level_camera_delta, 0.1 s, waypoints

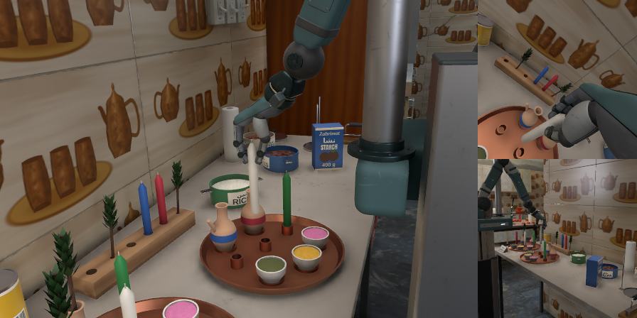R 15 284 848, -1 100 0, -81 0 58, 12, tips 15 32 124, 24 58 125, 7 59 125. Base. Camera 529, -2 32 95, 100 5 0

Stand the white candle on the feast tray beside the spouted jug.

R524529525501507499489t502518494i498490497m499491496 B499500500
